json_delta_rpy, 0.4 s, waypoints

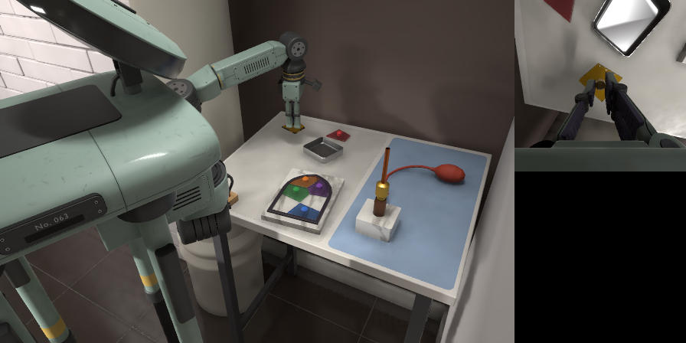R 703 293 86, 1 2 -100, -76 -65 -2, 16. Base. Camera 11 -615 698, 42 70 -58, 83 -55 -7

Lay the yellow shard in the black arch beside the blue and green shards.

{"arm": {"position": {"x": -60.3, "y": -107.8, "z": 1.2}, "rotation": {"roll": -1.1, "pitch": 0.5, "yaw": 42.0}, "grip": 0.00}}
